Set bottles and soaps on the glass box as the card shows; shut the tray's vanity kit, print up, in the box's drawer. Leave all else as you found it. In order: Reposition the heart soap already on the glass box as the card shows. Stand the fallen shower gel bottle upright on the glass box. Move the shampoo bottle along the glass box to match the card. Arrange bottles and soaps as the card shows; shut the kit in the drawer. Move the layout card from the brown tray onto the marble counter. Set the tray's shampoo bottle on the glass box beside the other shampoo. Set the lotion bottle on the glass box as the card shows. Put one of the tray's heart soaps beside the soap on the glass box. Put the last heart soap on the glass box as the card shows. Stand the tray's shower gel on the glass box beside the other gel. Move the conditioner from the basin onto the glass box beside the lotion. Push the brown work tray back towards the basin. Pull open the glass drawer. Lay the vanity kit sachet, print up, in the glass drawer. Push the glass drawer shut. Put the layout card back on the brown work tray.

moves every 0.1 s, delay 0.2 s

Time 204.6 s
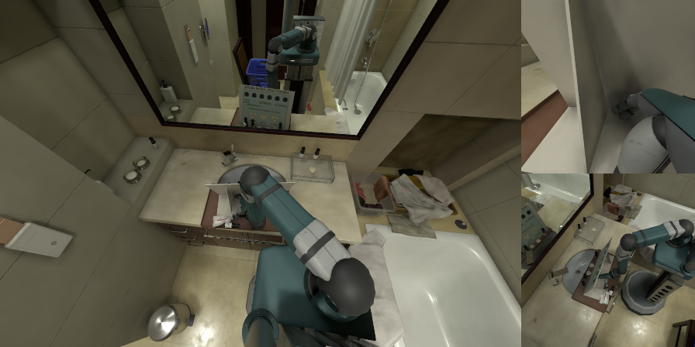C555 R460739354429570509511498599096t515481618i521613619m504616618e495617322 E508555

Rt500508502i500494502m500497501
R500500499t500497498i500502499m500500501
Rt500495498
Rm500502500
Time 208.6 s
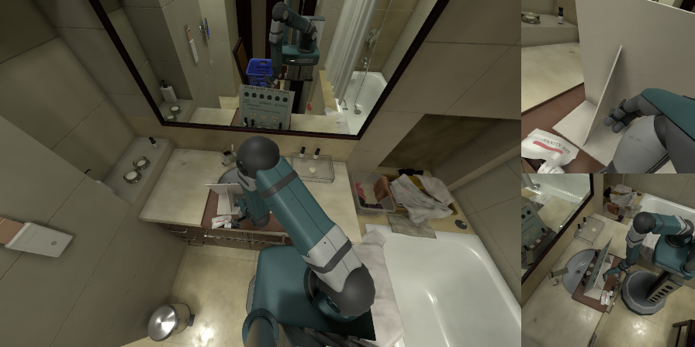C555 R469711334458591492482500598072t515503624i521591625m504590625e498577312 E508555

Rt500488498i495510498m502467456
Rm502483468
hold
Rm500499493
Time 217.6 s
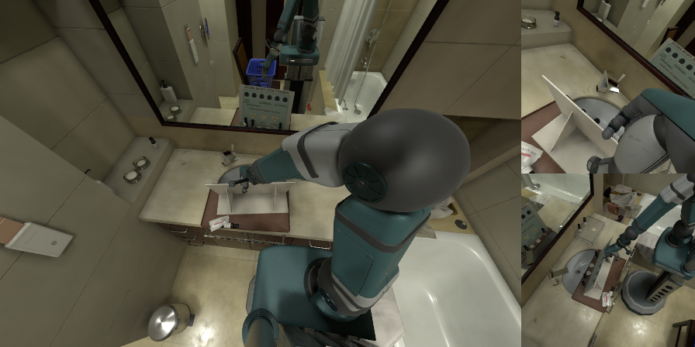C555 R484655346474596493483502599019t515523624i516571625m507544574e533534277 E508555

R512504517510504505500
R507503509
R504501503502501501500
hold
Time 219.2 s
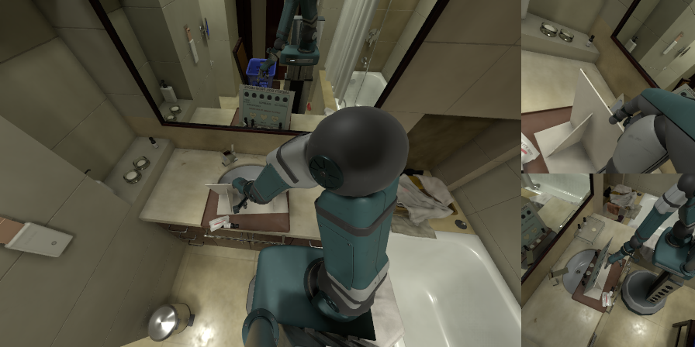C555 R474671333491600499444496582062t515494625i515599625m506544574e519541285 E508555

R473544493502481490500
R474545495502481490500
R475545498502482490500
R476546500502483491500
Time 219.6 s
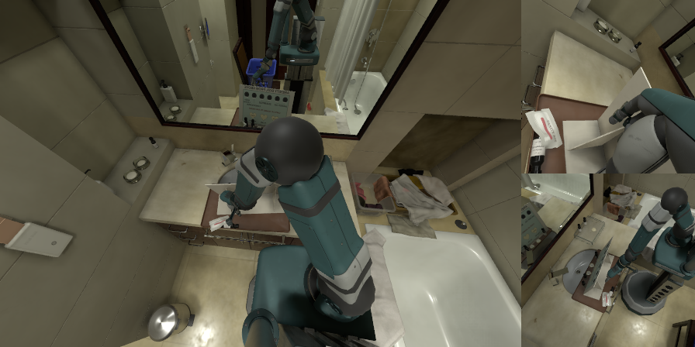C555 R463689330508600502422506563062t515494625i515599625m506544574e503554294 E508555

R477545501502484492500
R480542502502486493500
R482537503502487494500
R487528502502490496500
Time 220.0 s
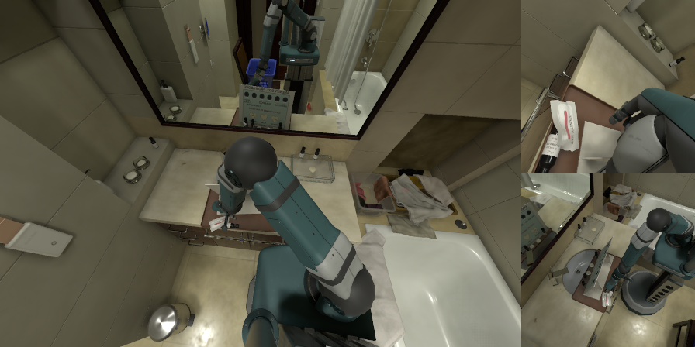C555 R454709331521597508411516542062t515494625i515599625m506544574e491571300 E508555

R491519501501494497500
R495509500500497499500
hold
hold
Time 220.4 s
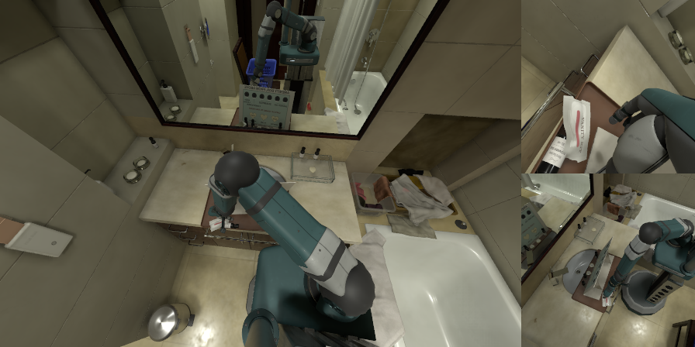C555 R449720332526596513407521530062t515494625i515599625m506544574e486579302 E508555

R501500499500500500500
hold
R500500500t500496499i501505498m500501504
Rt499486495i502516493m499512523
Rt499477489i504521489m498546540
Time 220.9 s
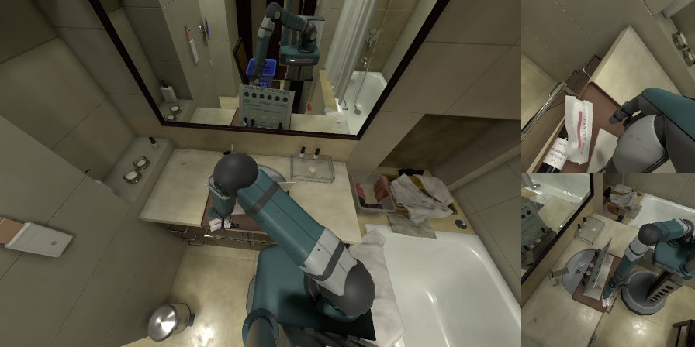C555 R449720332526596513407521530063t515494625i515600625m506544575e486579302 E508555

Rt501475485i505525484m498577531
Rt500482486m499576510
Rt500491492
Rt500496495i501504497
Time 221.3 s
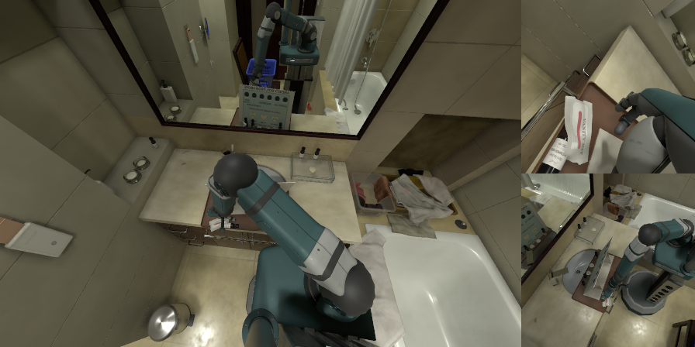C555 R449720332526596513407521530096t515467611i520626610m504611615e486579302 E508555

hold
Rt501503503i500494505m500495505
Rt500512509i500488510m500488510
Rt500512509i500487510
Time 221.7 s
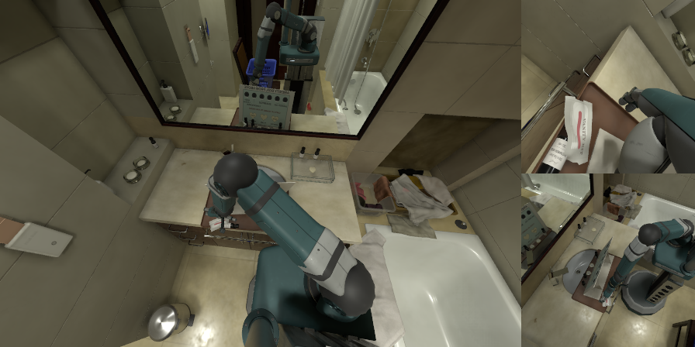C555 R449720332526596513407521530096t515464607i521629608m504629609e486579302 E508555

Rt500510507i500487509m500488509
Rt500506504i500487508m500488508
Rt500504503i500488507m500488507
Rt500504502i500489505m500488504
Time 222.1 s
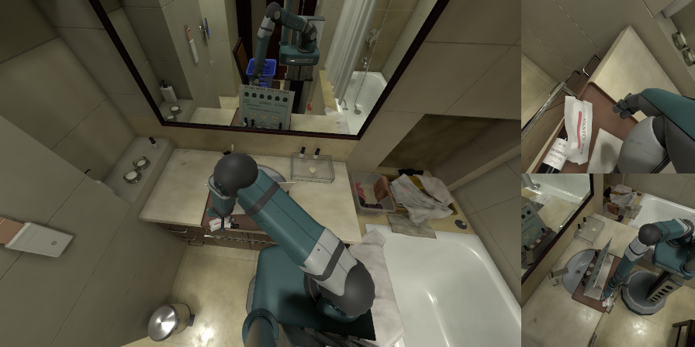C555 R449720332526596513407521530096t515477617i521613620m504615621e486579302 E508555

Rt500504503i500494503m500494502
Rt500507504i500496501m500496501
Rt500508504m500498500
Rt500508503
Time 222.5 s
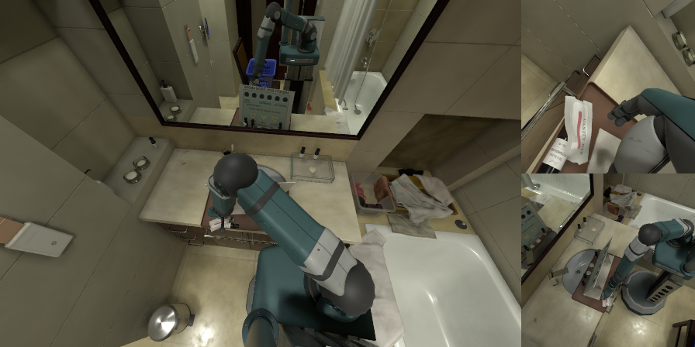C555 R449720332526596513407521530096t515482621i521603625m504604625e486579302 E508555

Rt500507502
Rt500508502i500501500m500498500
Rt500502501i501504499m500500501
Rm500500501
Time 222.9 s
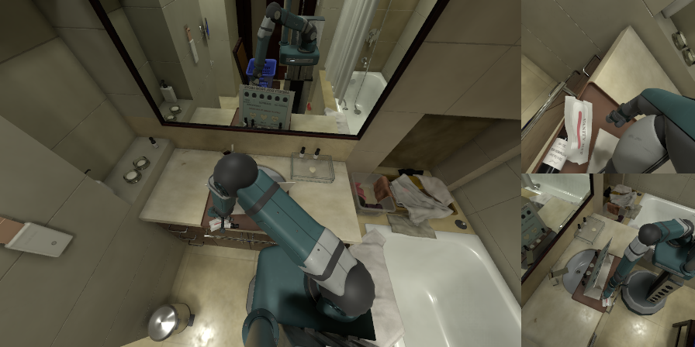C555 R449720332526596513407521530093t515492624i521597627m504602625e486579302 E508555

Rm500501500
hold
R501504500500499500500
R501508499
R500509499500499499500
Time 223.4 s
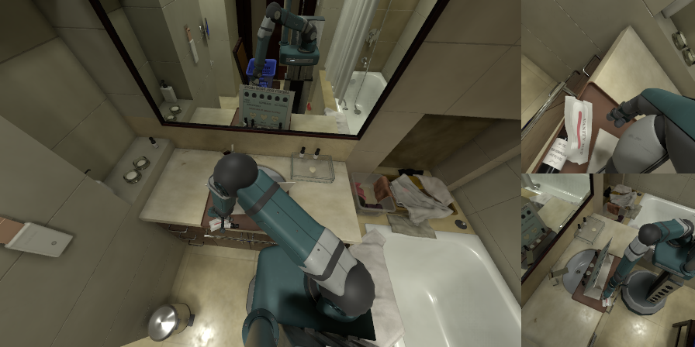C555 R449720332526596513407521530095t515492624i521601626m504602625e486580302 E508555

R499509499500498499500
R500510499
R501510499501498500500
R500509499
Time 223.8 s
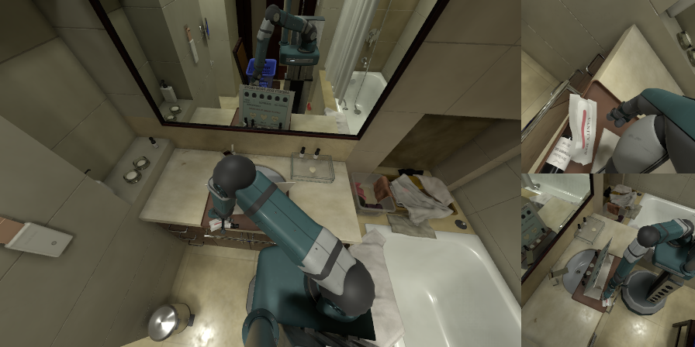C555 R449725332527595514407522528095t515492624i521601626m504602625e484583303 E508555

R500510498500498499500
R500510499
R501509499500499499500
R501510499500499500500
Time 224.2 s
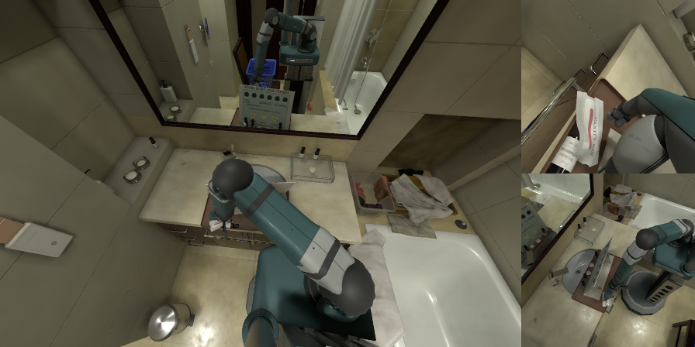C555 R449728331527595515406523526095t515492624i521601626m504602625e483587304 E508555

R500510500501499500500
R500510500
R500510500
R500510499500500500500
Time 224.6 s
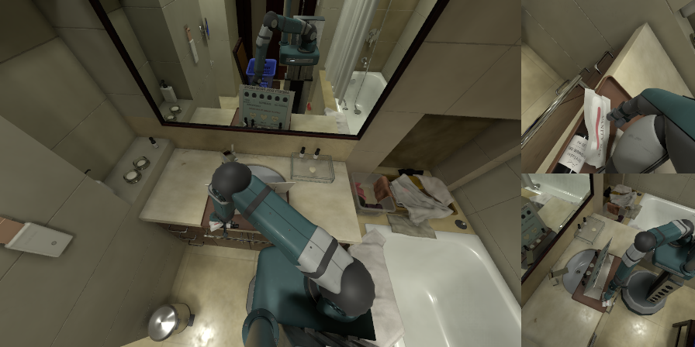C555 R449733331528595516406523525095t515492624i521601626m504602625e482591304 E508555

R500510499
R500506500
hold
Ri500501499
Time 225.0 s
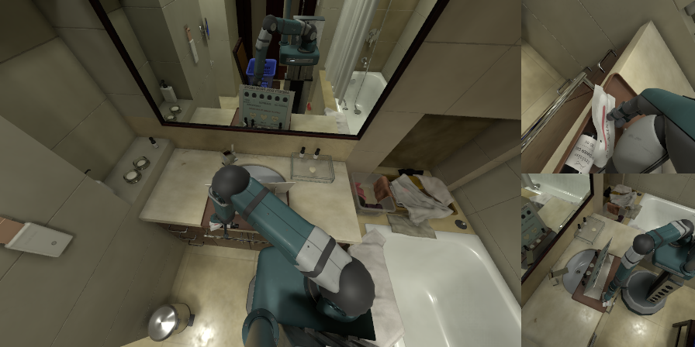C555 R449737331527595516406523525094t515492624i521601626m504602625e481594305 E508555

Ri500502499
hold
R502504501
R502507501
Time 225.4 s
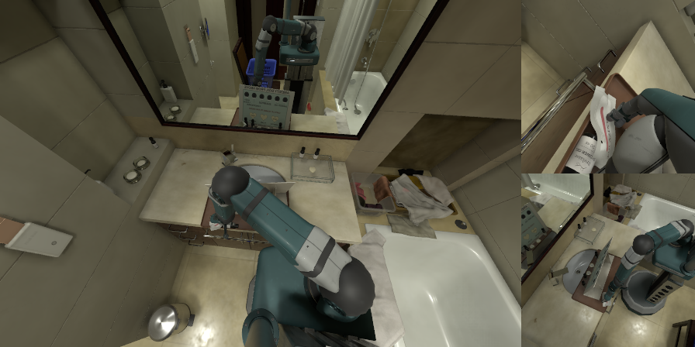C555 R449737331527595516406523525094t515492624i521600626m504602625e481594305 E508555

R503509501i500504498
R503511501i501505498
R504513502i502507497
R505513503i504508497
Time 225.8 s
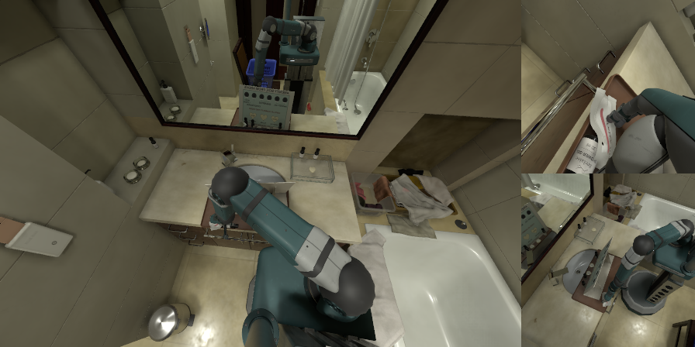C555 R448737331526595517405521525093t515492624i519598626m504602625e480596305 E508555

R506514503i504509496
R506514504t502502501i505510496
R506514504i505512495
Rt503504501i506513494
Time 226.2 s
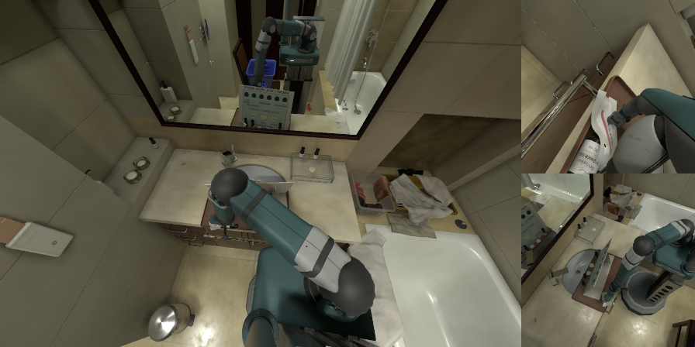C555 R447738331524596517405519525096t513489623i517598626m504602625e479596305 E508555

Ri506515494
R506514504t504505502i507515493
Ri508513495
Rt504506502i508511497
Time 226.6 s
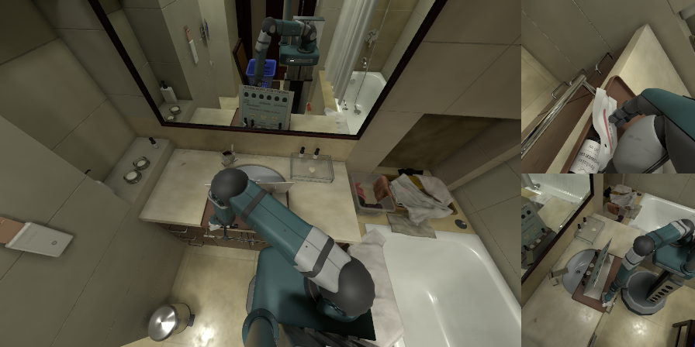C555 R447738331524596518405519525096t514489623i517601624m504603625e479596305 E508555

R506513504498499495500i508510498m501499501
R507515503t504507502i509509499m500498501
R508516503499498495500t504505502i510512498m501499501
R510516503499498495500i510511498
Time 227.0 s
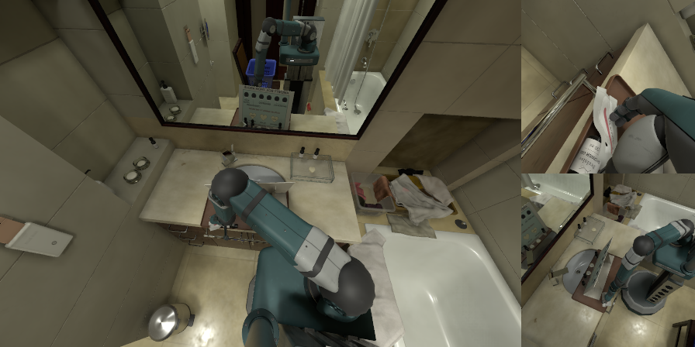C555 R447738331524595518405519525096t515490624i518603623m504604625e479596305 E508555

R511516503499498495500t504504501i511509498m501501501
R511517502499498495500t504502501i512510496
R511517501499497496500t504499500i512509496m499501501
R511517500
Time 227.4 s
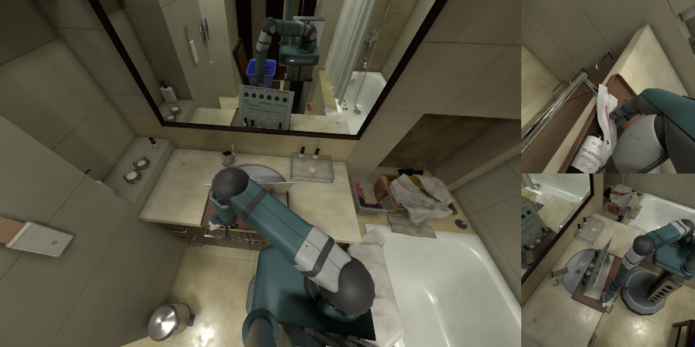C555 R449738332523595521405518524096t514493624i520607624m505606625e480596306 E508555

R512517500499498495500t505495499i511508496m498501500
R512517499t506493498
R512518499t507489496i510507496m498501499
R512518499498499496500t507488496
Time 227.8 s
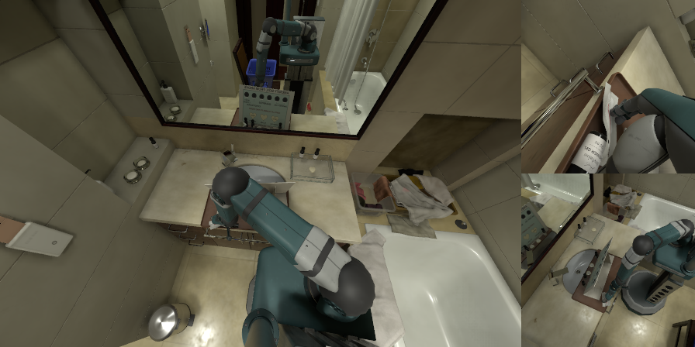C555 R450738332523595523404518522096t513494625i522611622m505609625e480596306 E508555

R512518499499498496500t508484494i510508495m498501498
R512517499t505485494
R513517499t507484493i510506496m499501499
R513517499498498495500t507482491i509504496m500502499
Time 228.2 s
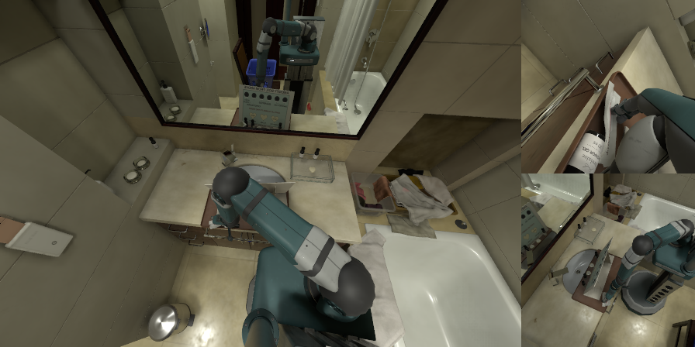C555 R450738332522595524404516522096t514490623i522613621m504611623e480597306 E508555

R514517498t508482490i509505495m501503498
R514518498t507478488m500503498
R514518498498498495500t507476486i509501497m501505498
R514517498t505475485i508499499
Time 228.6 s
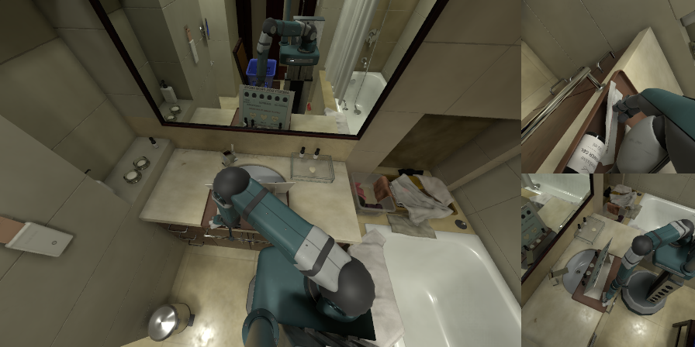C555 R451739332522594525404517521096t515486621i522619616m504613620e481597306 E508555

R515517498t502488494i503499500m501502500
Rt501495497i500497503m501501501
R512516501498498494500t499508504i500493505
R510516503i501492505
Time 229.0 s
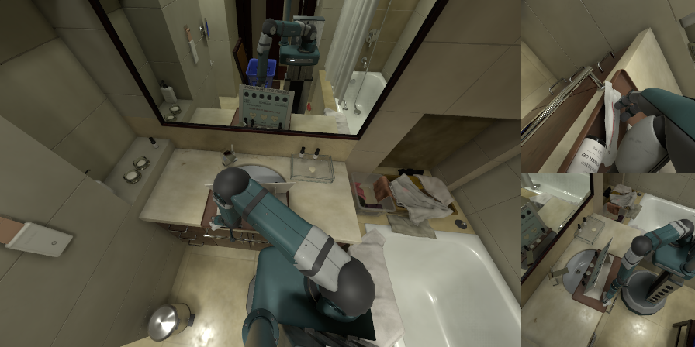C555 R452740331520594526403515521096t517469613i521623612m500617618e480598307 E508555

hold
R508517504i502491505
hold
Rt502506503
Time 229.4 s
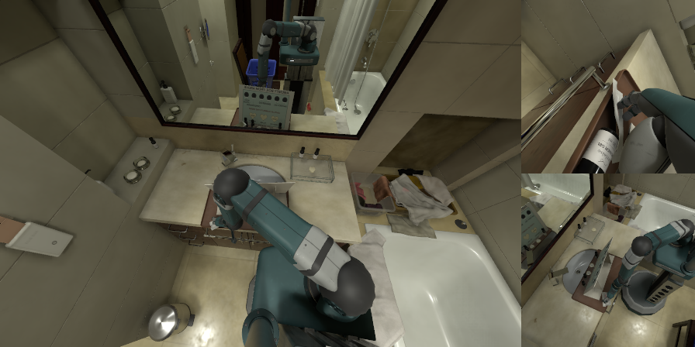C555 R452741331520594527403514521096t514471614i519624612m498618618e480599307 E508555

R509517504
hold
R510518504
hold
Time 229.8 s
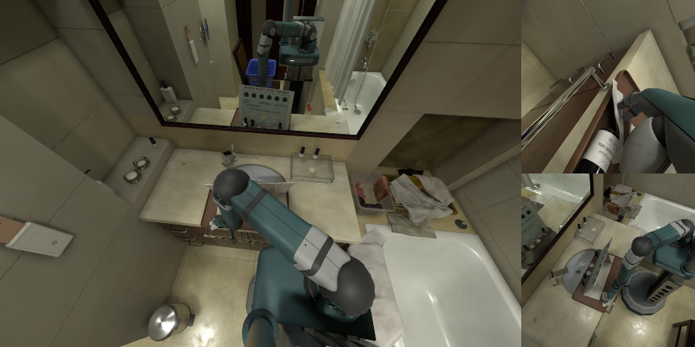C555 R452741331519594528403514520096t513471613i518625612m498617617e480599307 E508555

hold
hold
hold
hold
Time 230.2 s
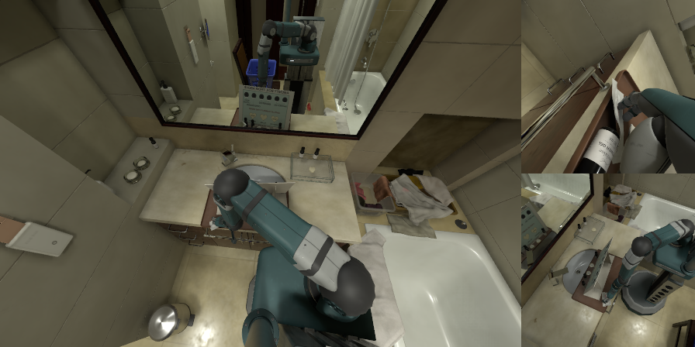C555 R452741331519594528403513520096t513472613i517625612m498617617e480599307 E508555

R509518504
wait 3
R510518504m506497503
hold
hold
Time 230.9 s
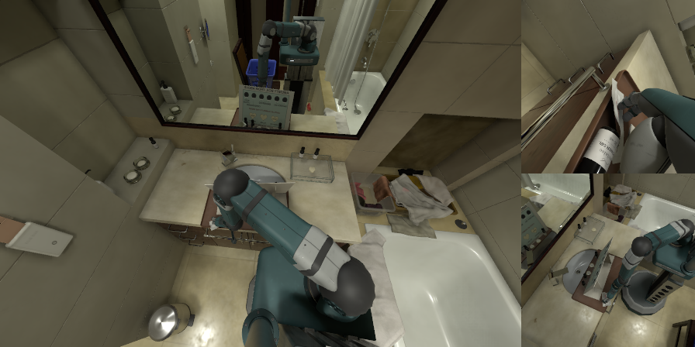C555 R452741331519594528403513520096t513472613i517625612m498617617e480599307 E508555

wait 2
R510519504
hold
R510518504
hold
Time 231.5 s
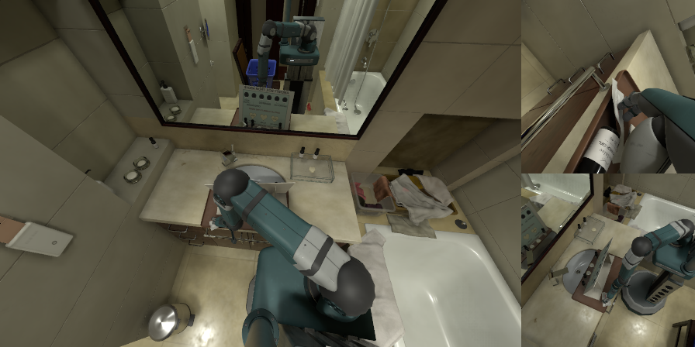C555 R452741331519594528403513520096t512472613i517625612m498617617e480600307 E508555

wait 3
R510519503
hold
hold
R510518504
hold
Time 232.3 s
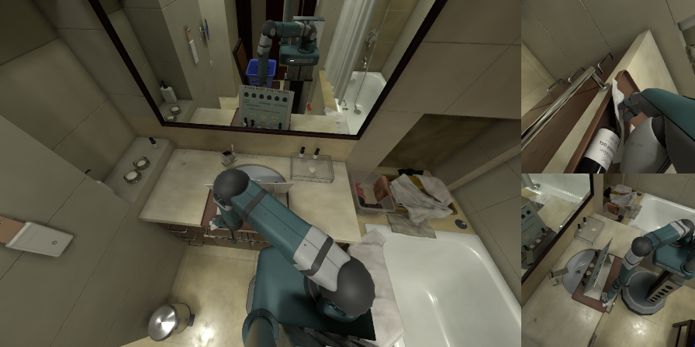C555 R452741331519594528403513521096t512472613i516625612m498617617e480600307 E508555

hold
R510519503
hold
hold
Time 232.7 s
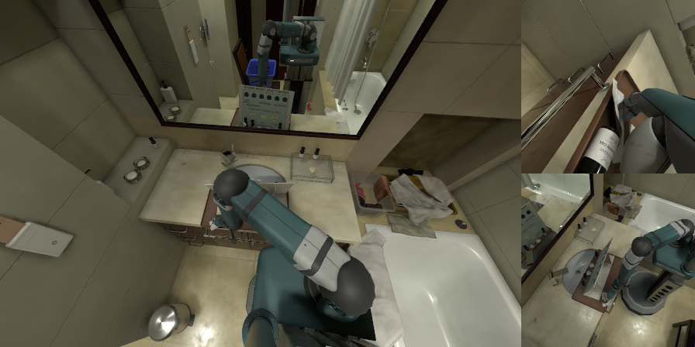C555 R452741331519594528403513521096t512472613i516625612m498617617e480600307 E508555

R510518504
hold
hold
R510519503
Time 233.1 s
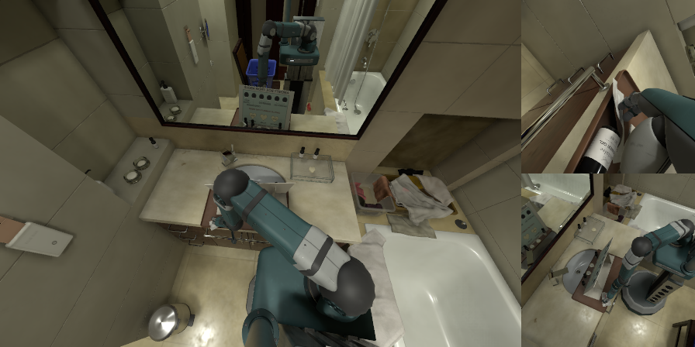C555 R452741331519594528403513521096t513472613i516625612m499617617e480600307 E508555

hold
hold
R510518504495499491500
hold
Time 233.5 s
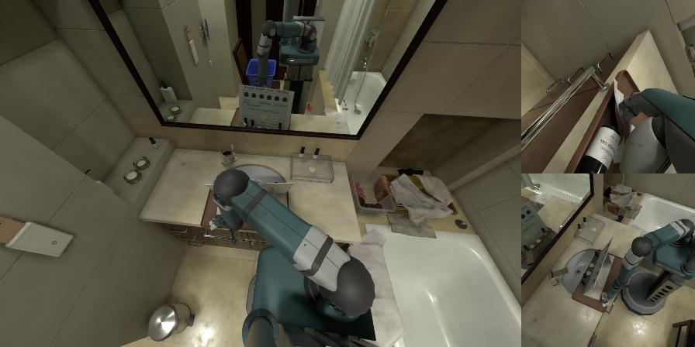C555 R452741331518594528403512521096t513472614i516625612m498617617e479600307 E508555

R510519504
hold
hold
hold
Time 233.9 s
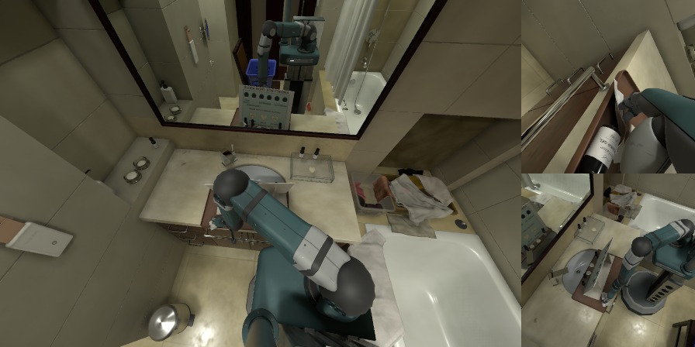C555 R452741331518594528403512521096t513472614i516625612m498616617e479600307 E508555

R511519504
hold
hold
hold
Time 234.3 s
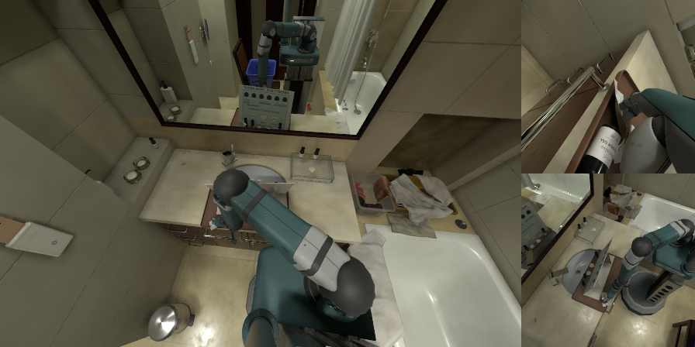C555 R452741331518594528403512521096t513472614i516625612m498616617e480600307 E508555

R511516504
R511512504
R510509504
R510507504
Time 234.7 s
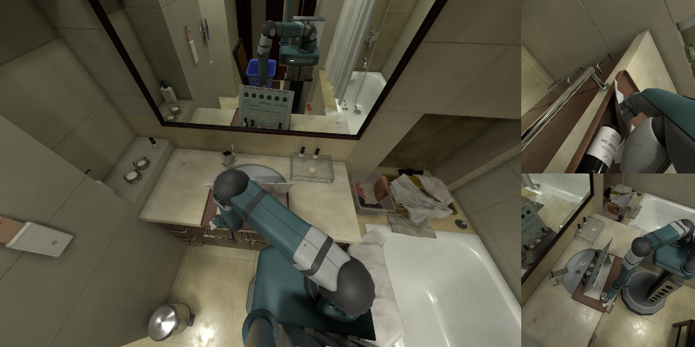C555 R452741331518594528403513521096t514473614i516625612m498617617e480599307 E508555

R510504503
R509501503t500502501
R508498503t500502501i503491505m504495502
R507494502t500503501m503494502
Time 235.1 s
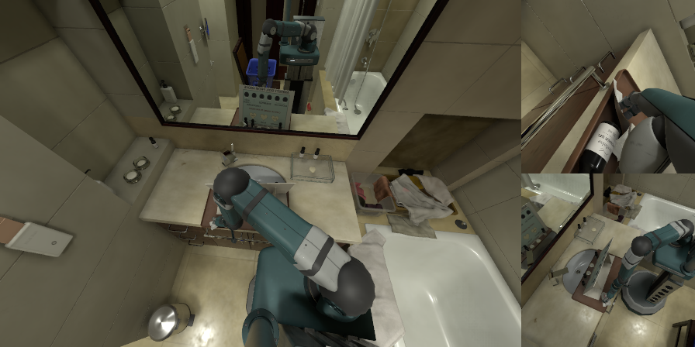C555 R454740331521594526403516521096t515477616i518623613m500619618e481597306 E508555

R505492502t500503502i501493504
R502490503t500504502i500495503m501497502
R501494502t500505502i500495502m500497501
R501498501t500497499i500502500m500504499
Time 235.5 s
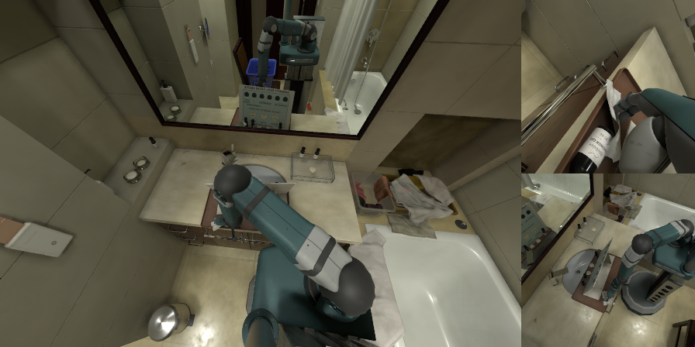C555 R455737331525594525404520519096t515480618i521615618m504613620e483593306 E508555

Rt500495498
hold
hold
hold
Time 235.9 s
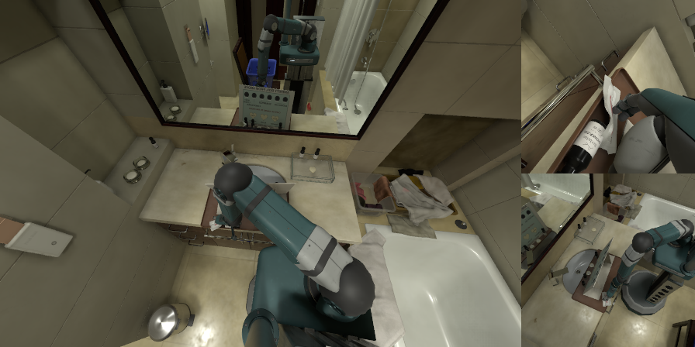C555 R456736331525594524404521519096t515479618i521616618m504616620e483593306 E508555

hold
R500501500
hold
hold
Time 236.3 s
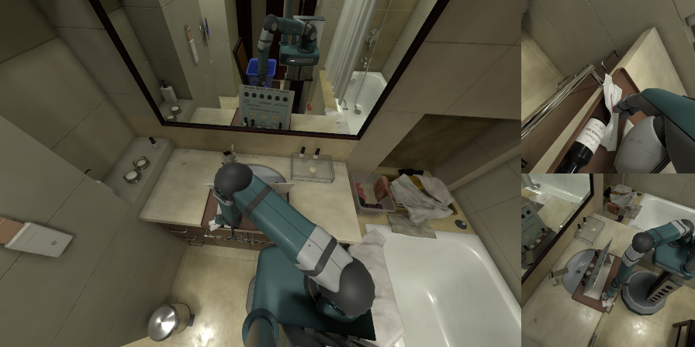C555 R456736331525594524404521519096t515478617i521616618m504617619e483593306 E508555

hold
hold
R500497500
R500494500
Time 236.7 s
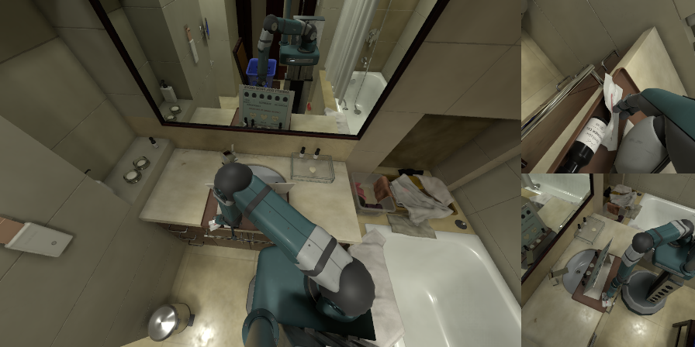C555 R456736331525594524404521519096t515478617i521616618m504617619e483593306 E508555

R501492500
R501491500
R500488500
R500485500
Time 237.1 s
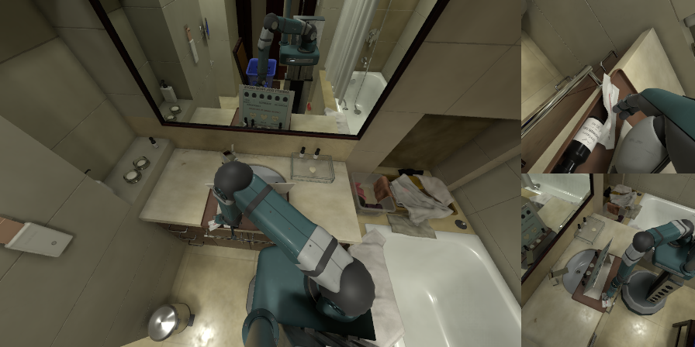C555 R456733331525594524404521519096t515478617i521616618m504617619e483590306 E508555

R501484500
R501484500
R500484500
R500486500
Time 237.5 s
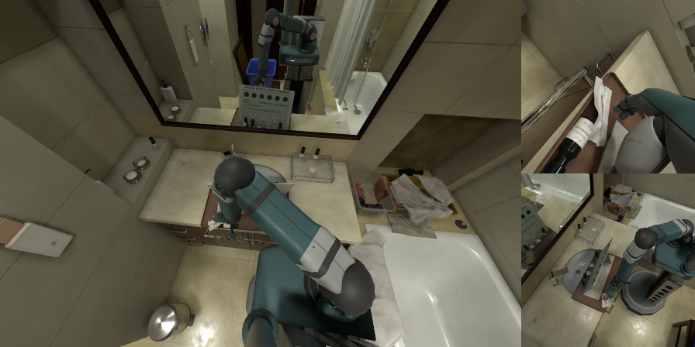C555 R456727331525594524404521519096t515478617i521616618m504617619e485584304 E508555

R500492500
hold
hold
hold
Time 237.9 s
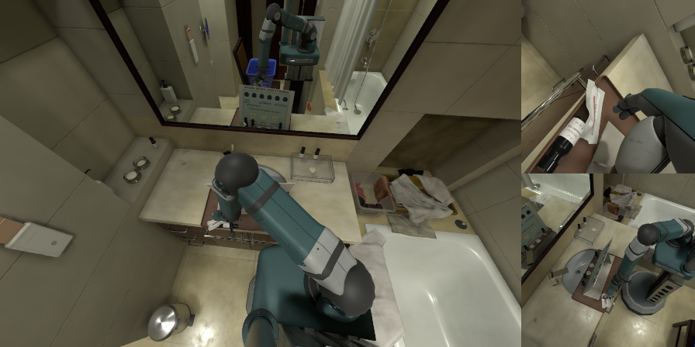C555 R456722331525594524404521519096t515478617i521616618m504617619e486580303 E508555

hold
Ri500499500m500499500
Rt500502502i499497502m500488502
Rt500505504i497494504m500451493
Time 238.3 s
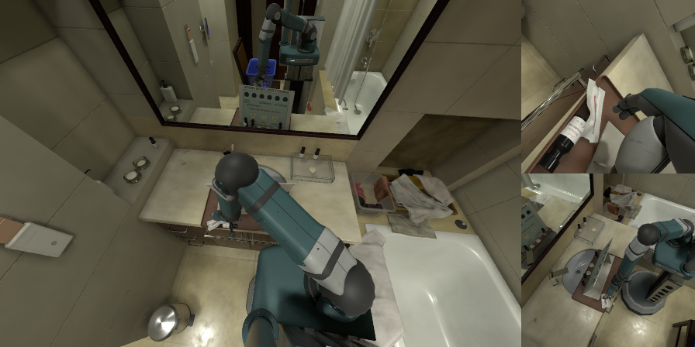C555 R456722331525594524404521519096t515478617i521616618m504617619e486580303 E508555

Rt500508505i495491505m501433470
Rt500509504m502444456
Ri497494502m502472462
hold
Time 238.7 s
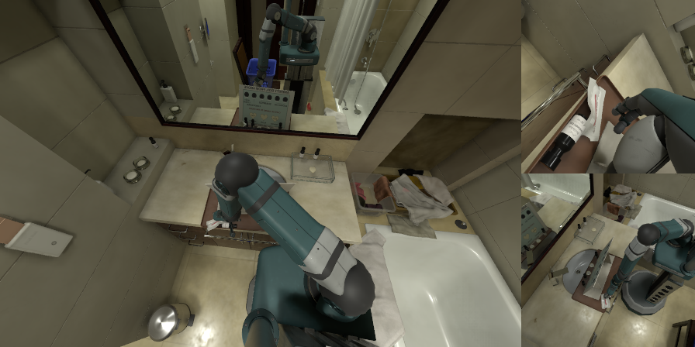C555 R456722331525594524404521519086t515483621i517610622m505559604e486580303 E508555

Rm501498493
hold
R501497500500501500500t500513502i500486502m500500499
R502490500499503501500t500517502i500482502
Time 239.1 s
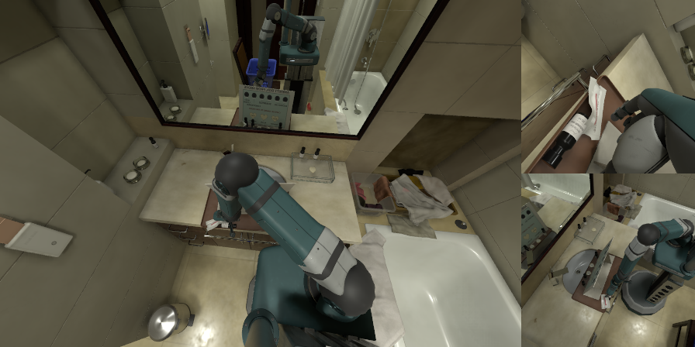C555 R456722331525594524404521519071t515488623i515605624m506543575e486580303 E508555

R505481499498506503500t500516501i500484501
R508470497498510505500t500511500i500488500
R511459497497514507500t500510500i500488500
R513452498496516508500t500513500i500488500
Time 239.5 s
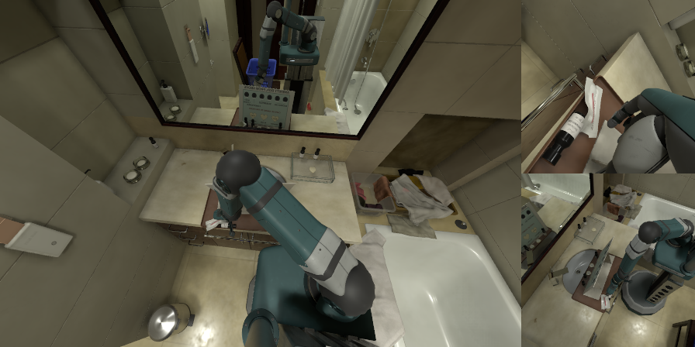C555 R457717331524595521405519525046t515504625i515588625m506543575e490573302 E508555

R515450499495517508500t500512500i500495500
R517449500495519509500i500495500
R518449502495520510500t500502499i500493499m500500499
R519449504496520510500t500498500i500499500
